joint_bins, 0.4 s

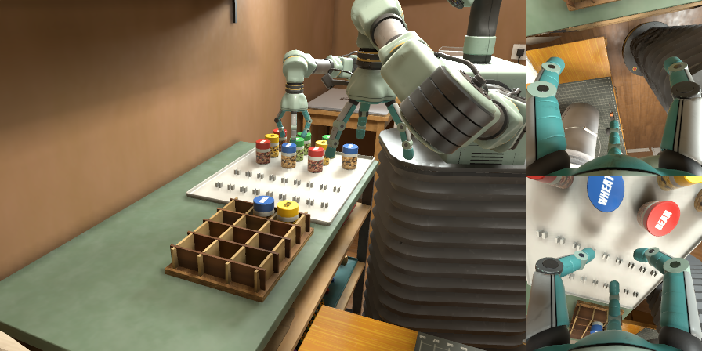R joints 83 66 -78 108 -131 119 29, 446 -379 154, 0 0 -100, -88 48 0, 64, tips 0 -40 146, 34 20 146, -35 20 147. L joints 110 57 -69 132 -108 139 -60, 303 255 328, 0 0 -100, 0 -100 0, 142, tips 0 82 147, 71 -41 147, -71 -41 147. Torso joints 349. Base. Camera 444 1089 594, 7 -93 -37, -100 -7 0

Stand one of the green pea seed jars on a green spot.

130 161 123 91 132 120 62 114 128 128 128 128 128 128 128 128 128 128 128 128 128 128 128 128 255 128 128 128 128 128 128 128 128 128 128 128 128 128
